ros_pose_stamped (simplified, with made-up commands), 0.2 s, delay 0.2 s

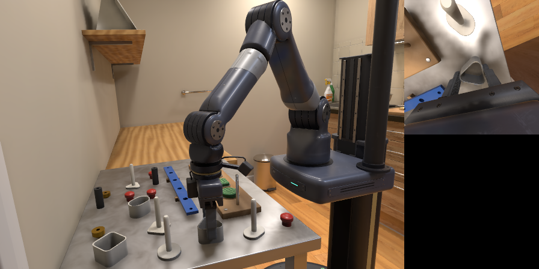R 507 237 28, 0 0 -100, 16 99 0, 53. Base. Camera 644 725 342, -26 -95 -20, -96 27 -6
pose: {position: {x: 0.5071, y: 0.2374, z: 0.0281}, orientation: {x: 0.079, y: 0.997, z: -0.001, w: 0.001}}
gripper: {position: 0.0525}
base: {forward: 0.0000, left: 0.0000, turn_left: 0.000}

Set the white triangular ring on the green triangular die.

pose: {position: {x: 0.5075, y: 0.2376, z: 0.0351}, orientation: {x: 0.079, y: 0.997, z: 0.000, w: 0.001}}
gripper: {position: 0.0418}
base: {forward: -0.0001, left: 0.0002, turn_left: 0.000}
